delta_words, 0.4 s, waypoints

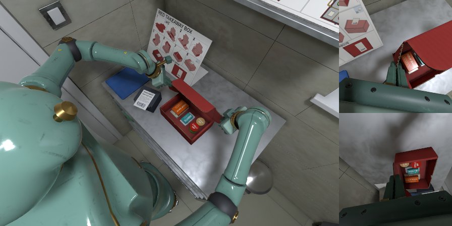R 210 634 288, -14 89 43, -77 17 -61, 2. L -21 639 495, 53 84 12, 7 10 -99, 2. Base. Camera 1670, -4 89 46, 100 4 0

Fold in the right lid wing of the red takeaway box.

R left 25 down 5 near 10 tipaway 4 cw 29 tipleft 3 close 2 L down 2 near 10 tipnear 1 ccw 11 tipright 1 close 2 B500501500
